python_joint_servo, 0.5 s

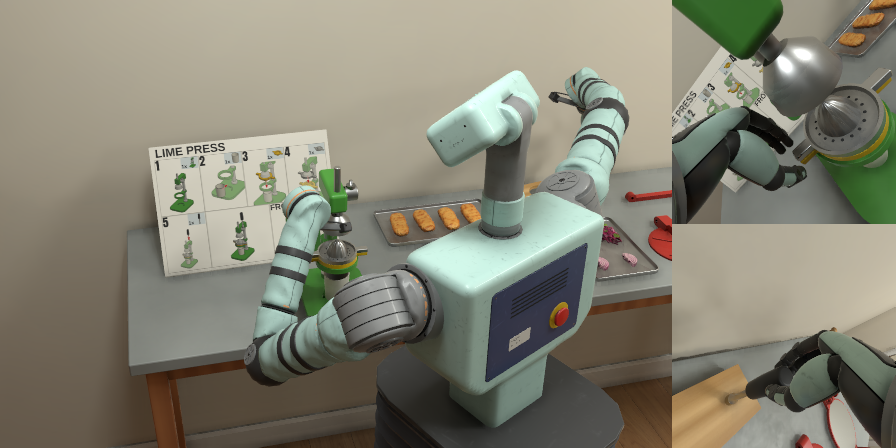R joints 80 88 -112 37 -98 62 -139, 392 -811 180, -1 0 -100, 8 -100 0, 17, tips 13 26 103, 18 57 105, 2 55 105. L joints 42 18 -25 116 68 -121 65, 468 50 150, 4 -3 -100, -89 46 -5, 27, tips 13 -20 104, 18 -59 105, 4 -59 105. Torso joints 309. Base. Camera -635 851 1103, 66 -52 -54, -62 -78 0
right.servo_j([1.392, 1.533, -1.949, 0.645, -1.714, 1.085, -2.432])
right.gripper.move(0.017)
right.move_thumb(0.013, 0.026, 0.103)
right.move_index(0.018, 0.057, 0.105)
right.move_middle(0.002, 0.055, 0.105)
left.servo_j([0.725, 0.310, -0.432, 2.029, 1.188, -2.117, 1.130])
left.gripper.move(0.027)
left.move_thumb(0.013, -0.020, 0.104)
left.move_index(0.018, -0.059, 0.105)
left.move_middle(0.004, -0.059, 0.105)
torso.move(0.309)
base.move(0.000, 0.000, 0.000)

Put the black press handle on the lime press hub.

right.servo_j([1.407, 1.535, -1.951, 0.637, -1.718, 1.100, -2.449])
right.gripper.move(0.003)
right.move_thumb(0.015, 0.046, 0.096)
right.move_index(0.017, 0.041, 0.100)
right.move_middle(0.003, 0.048, 0.103)
left.servo_j([0.689, 0.474, -0.068, 1.999, 1.660, -2.005, 0.830])
left.move_thumb(0.012, -0.019, 0.104)
